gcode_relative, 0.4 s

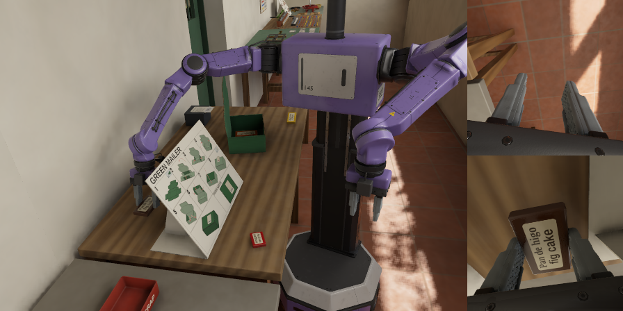R 632 -442 71, 24 6 -97, -23 97 0, 55. L 539 246 192, 0 0 -100, 0 100 0, 45. Base. Camera 1311 379 781, -73 -49 -48, -51 85 -8

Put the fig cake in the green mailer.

T1 G91 G1 X-0.5 Y-0.3 Z19.9 A0.0 B0.0 C0.0 S46.5
